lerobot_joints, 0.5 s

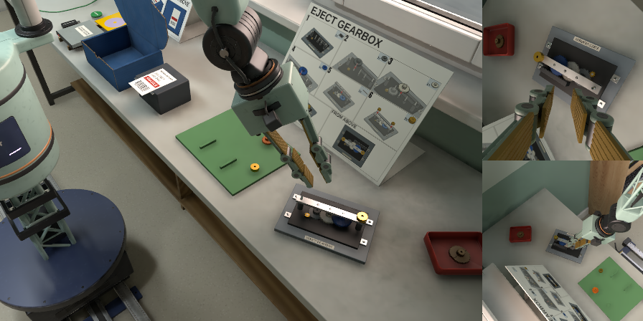R joints -36 45 120 0 -16 83, 707 488 119, 42 30 -86, -62 -59 -51, 29. Torso joints 159. Camera 1051 0 757, -53 44 -72, 64 77 0
{"j1.pos": -35.8, "j2.pos": 45.4, "j3.pos": 119.5, "j4.pos": 0.4, "j5.pos": -16.0, "j6.pos": 83.0, "grip.pos": 17, "t1.pos": 158.8}

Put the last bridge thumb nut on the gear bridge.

{"j1.pos": -37.9, "j2.pos": 44.3, "j3.pos": 129.1, "j4.pos": -0.1, "j5.pos": -27.2, "j6.pos": 45.4, "grip.pos": 17, "t1.pos": 158.8}
